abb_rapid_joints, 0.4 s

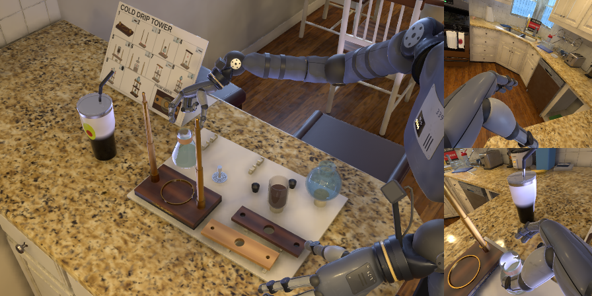R joints 30 40 -17 72 73 -47 21, 668 -324 150, 19 68 -70, 96 -27 1, 73, tips 15 3 124, 24 91 126, 6 91 126, -10 40 66, -22 39 60. L joints 9 49 35 140 53 -92 85, 451 368 438, 63 -50 -59, -65 -76 -5, 96, tips 15 12 123, 21 -106 124, 4 -106 125, -13 -107 122, -28 -104 102. Torso joints 886. Base. Camera 552 807 1110, 1 -73 -69, -100 -1 0
T_ROB_R: MoveAbsJ [30.3,39.6,-16.8,72.0,73.1,-47.3,21.3], vmax, fine, tool0;
T_ROB_R: g_MoveTo 72.7;
T_ROB_R: Set_thumb [14.6,3.1,124.2];
T_ROB_R: Set_index [23.9,90.7,125.7];
T_ROB_R: Set_middle [6.2,90.9,125.6];
T_ROB_R: Set_ring [-10.0,40.1,65.9];
T_ROB_R: Set_little [-21.5,38.6,59.7];
T_ROB_L: MoveAbsJ [9.1,49.0,35.4,140.1,53.1,-92.3,84.8], vmax, fine, tool0;
T_ROB_L: g_MoveTo 96.0;
T_ROB_L: Set_thumb [15.0,12.0,123.1];
T_ROB_L: Set_index [21.1,-105.6,124.2];
T_ROB_L: Set_middle [4.0,-106.2,125.3];
T_ROB_L: Set_ring [-12.6,-106.9,121.5];
T_ROB_L: Set_little [-28.1,-104.4,102.2];
Set_torso [886.4];
Set_base [0.0,0.0,0.0];

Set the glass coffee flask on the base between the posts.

T_ROB_R: MoveAbsJ [30.5,38.9,-17.1,71.1,72.8,-46.9,20.9], vmax, fine, tool0;
T_ROB_R: g_MoveTo 62.9;
T_ROB_R: Set_thumb [14.6,9.1,124.2];
T_ROB_R: Set_index [23.9,86.7,125.7];
T_ROB_R: Set_middle [6.2,85.9,125.6];
T_ROB_R: Set_ring [-10.0,40.1,65.8];
T_ROB_R: Set_little [-21.0,39.1,59.3];
